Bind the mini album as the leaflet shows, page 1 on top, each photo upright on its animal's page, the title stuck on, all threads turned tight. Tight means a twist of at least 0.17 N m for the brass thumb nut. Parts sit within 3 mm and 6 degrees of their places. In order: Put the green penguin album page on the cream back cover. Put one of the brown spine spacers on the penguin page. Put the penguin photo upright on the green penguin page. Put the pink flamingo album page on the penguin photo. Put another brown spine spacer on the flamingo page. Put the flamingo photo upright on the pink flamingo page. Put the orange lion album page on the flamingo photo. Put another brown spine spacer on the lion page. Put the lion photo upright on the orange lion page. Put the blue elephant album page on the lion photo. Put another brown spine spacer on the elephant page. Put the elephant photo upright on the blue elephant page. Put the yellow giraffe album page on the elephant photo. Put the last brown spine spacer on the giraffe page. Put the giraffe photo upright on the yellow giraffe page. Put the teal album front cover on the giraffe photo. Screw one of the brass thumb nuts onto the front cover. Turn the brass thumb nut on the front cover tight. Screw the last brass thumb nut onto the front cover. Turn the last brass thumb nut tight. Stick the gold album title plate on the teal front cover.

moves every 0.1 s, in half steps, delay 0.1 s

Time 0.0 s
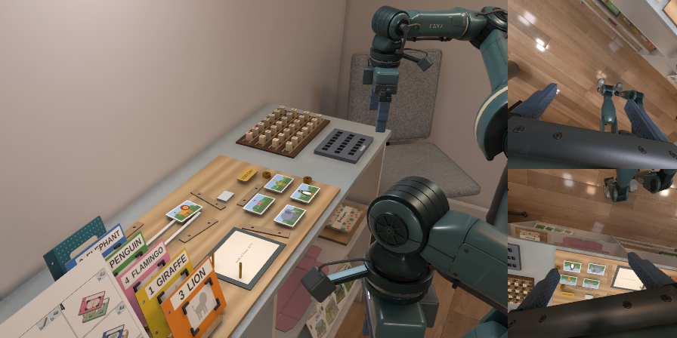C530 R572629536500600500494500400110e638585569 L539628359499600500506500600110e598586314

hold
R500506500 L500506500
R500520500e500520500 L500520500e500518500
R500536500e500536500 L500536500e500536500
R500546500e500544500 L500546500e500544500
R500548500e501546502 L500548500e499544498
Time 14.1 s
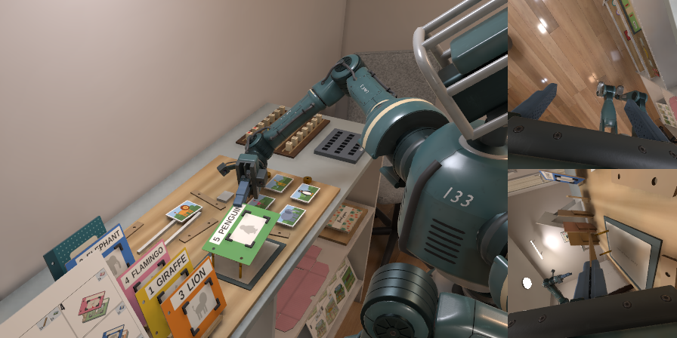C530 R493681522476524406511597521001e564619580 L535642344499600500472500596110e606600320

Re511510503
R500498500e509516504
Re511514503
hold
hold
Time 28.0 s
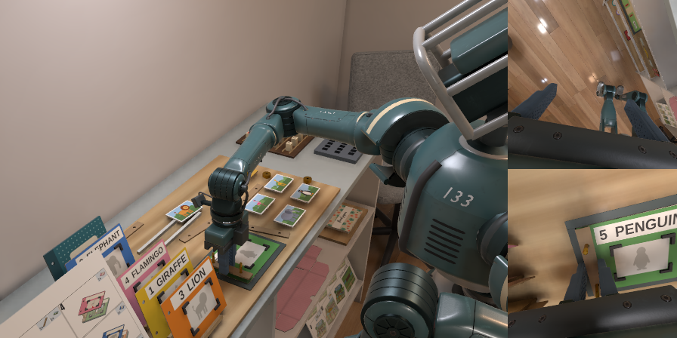C530 R489700489500600501546499589019e522637556 L535642344499600500472500596110e606600320

R500508500
R500508500
R500506500
hold
hold
R500502500500500500511
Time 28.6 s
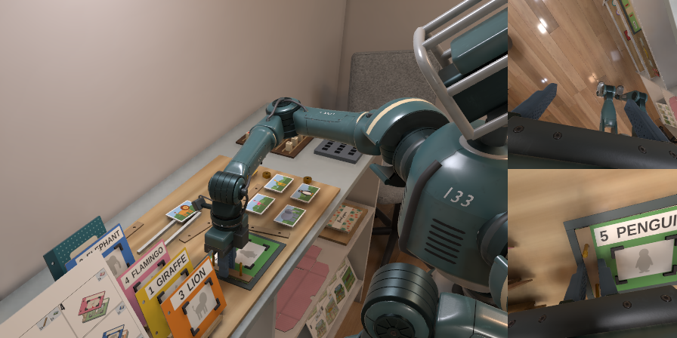C530 R489702489500600501546499589019e522638556 L535642344499600500472500596110e606600320

hold
hold
R500502500
R500496500
R500482500
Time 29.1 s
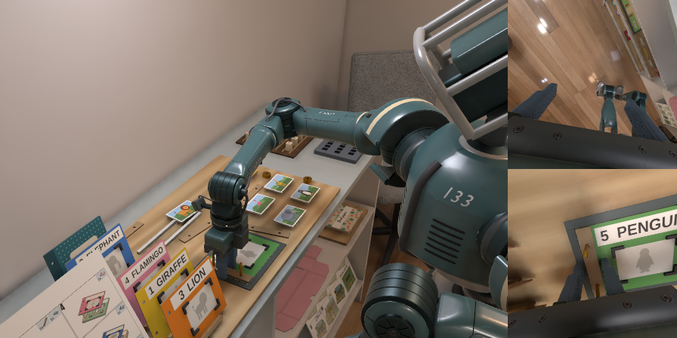C530 R489702489500600501546499589030e522638556 L535642344499600500472500596110e606600320

R501458502500500500539
R503432505500498500500e503468510
R519434532500482500500
R543464575500460500500
R561490604499446498500
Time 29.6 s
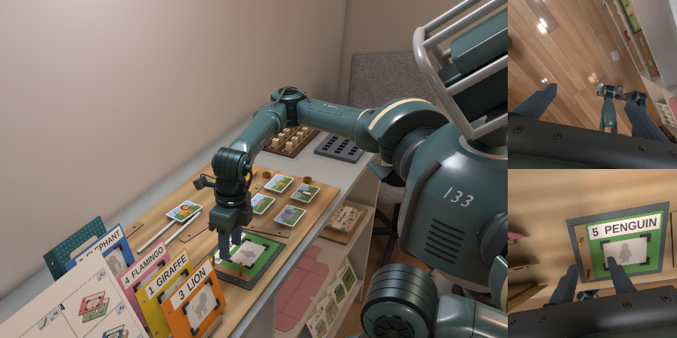C530 R492689494500600501537499593052e524633559 L535643343499600500472500596110e606600320

R567498608499440498500
R569500608500440500500
R567502608500440500500
R567502610502440499500
R567500610502440499500e643460521
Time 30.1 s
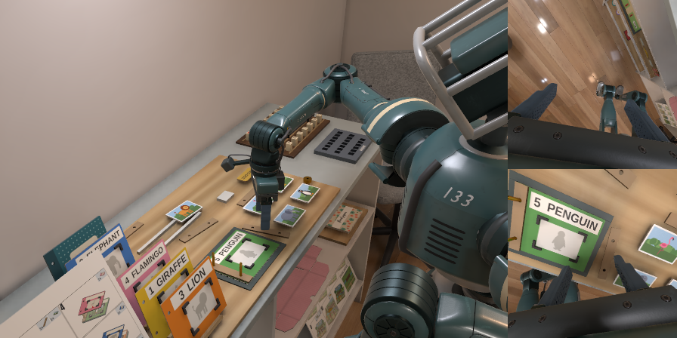C530 R511689525500600500481500598069e557624579 L535642344499600500472500596110e606600320

R567500608499440498500e643462507
R567500608499438498500e637462492
R565500611502438499500e623464479
R565500611502440499500e608470471
R563506601500444500500e587480468
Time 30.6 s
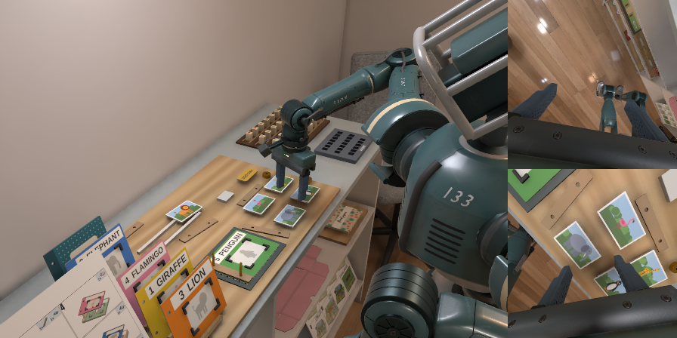C530 R529689555500600500430500572069e595613579 L535642344499600500472500596110e606600320

R552514585500452500500e564488475
R535520559502466499500e531494485
R516526529502484499500e512502497
R505522509500494500500
hold
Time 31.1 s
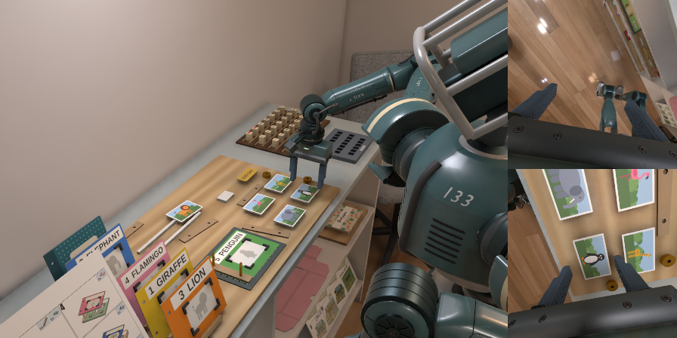C530 R539694572499600500412500547069e610610573 L535642344499600500472500596110e606600320

hold
hold
hold
R500510500
R498518501
R498522501
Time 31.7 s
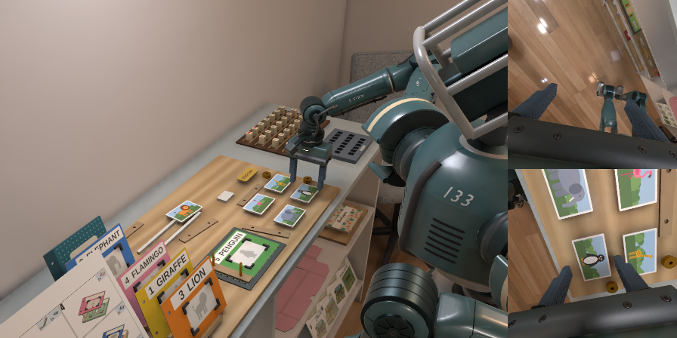C530 R539695572499600500411500546069e609611574 L535643344499600500472500596110e606600320

R501524502
R501522502
R500518500
hold
R500502500
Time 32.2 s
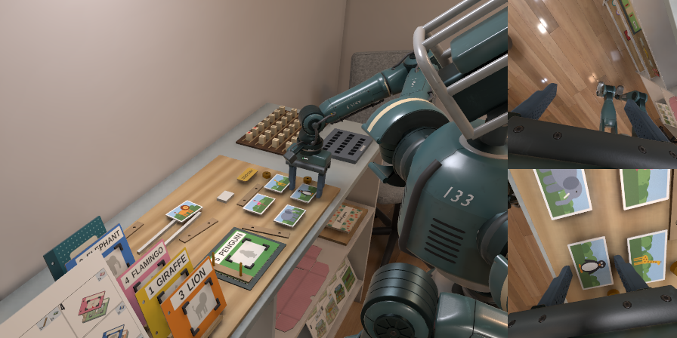C530 R539701572499600500411500546069e606612575 L535642344499600500472500596110e606600320

R500500500500500500460
R500500500500500500460
R500500500500500500460
R500500500500500500460
R500500500500500500490
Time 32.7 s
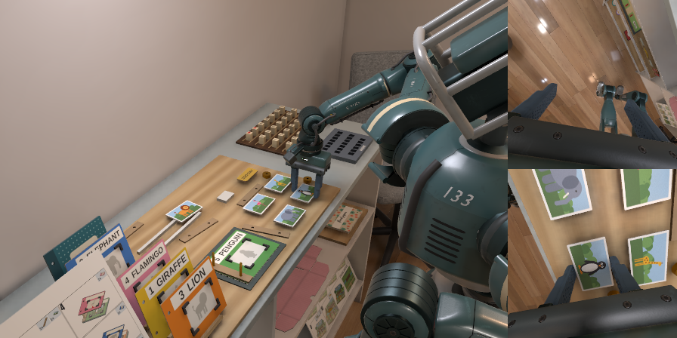C530 R539702572500600500411500546054e606612575 L535642344499600500472500596110e606600320

R500500500500500500490
R500500500500500500490
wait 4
R500486500
R497472495
R484468473
R468468444e473506509
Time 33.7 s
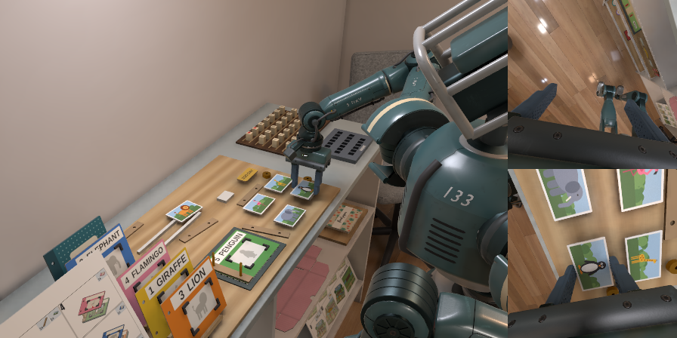C530 R539698571499600500411499547054e607611575 L535642344499600500472500596110e606600320

R452480416e448516520
R441494396e414524527
R435502389e391530527
R435502389e377532519
R434500387e367540507
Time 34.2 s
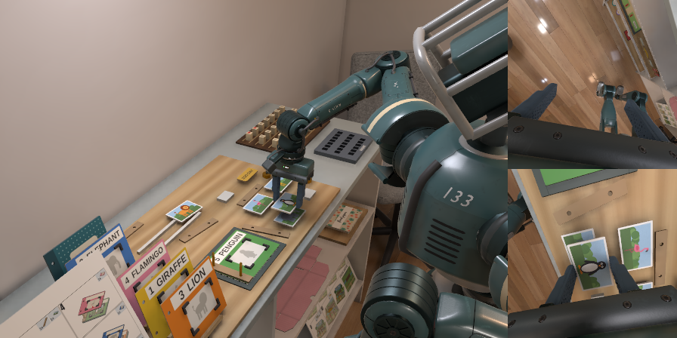C530 R523694545500600500411500546054e589615580 L535642344499600500472500596110e606600320

R434500387e362540494
R435500389
R435500391
R445508403
R456514421
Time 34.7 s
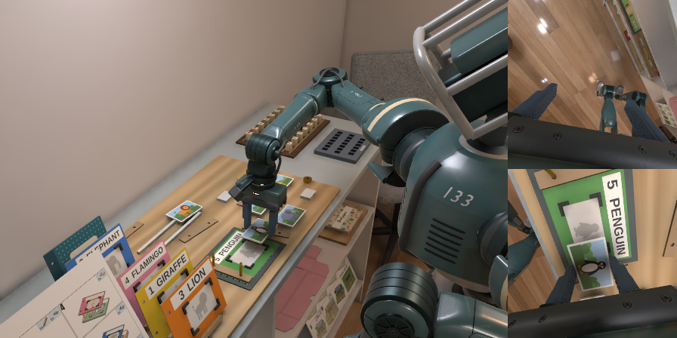C530 R505694514500600500411500546054e551626577 L535642344499600500472500596110e606600320

R473522453
R490524484
R499516498
hold
hold
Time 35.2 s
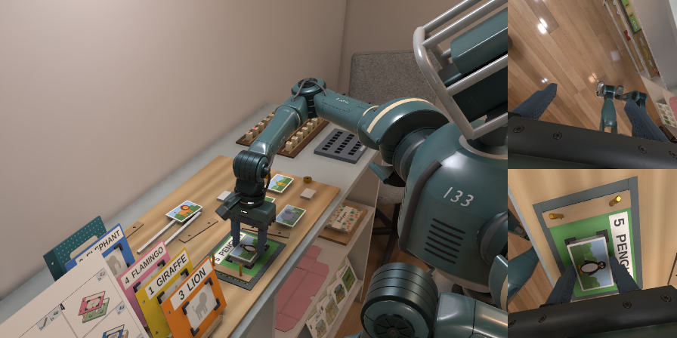C530 R501699506499600500411499547054e538631570 L535642344499600500472500596110e606600320

hold
R500502500
R500504500
R498506501
R498508501
R500508500
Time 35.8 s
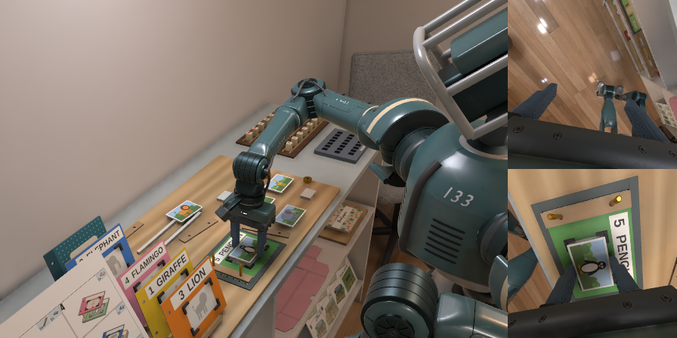C530 R500700506499600500411499546054e537631570 L535642344499600500472500596110e606600320

R502508499
R500506500
R500506500
hold
R500504500
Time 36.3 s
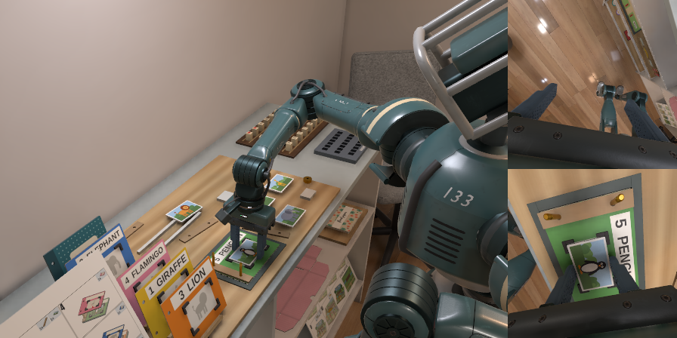C530 R500702506499600500411499546054e537631570 L535642344499600500472500596110e606600320

hold
hold
R500500500
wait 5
R502500499500500500512
hold
R500500500
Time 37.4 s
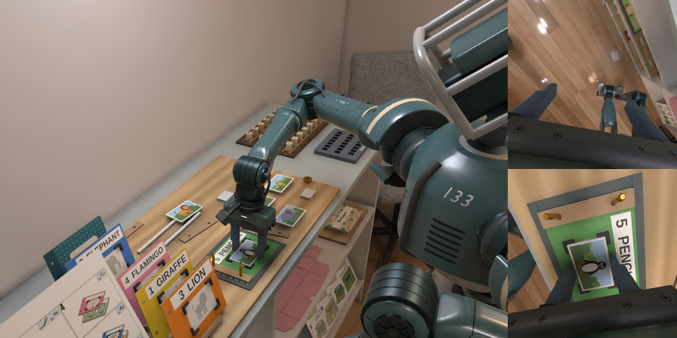C530 R501702506499600500411499546059e537631570 L535642344499600500472500596110e606600320

hold
R500494500
R500482500
R498460499
R496436499497502503500
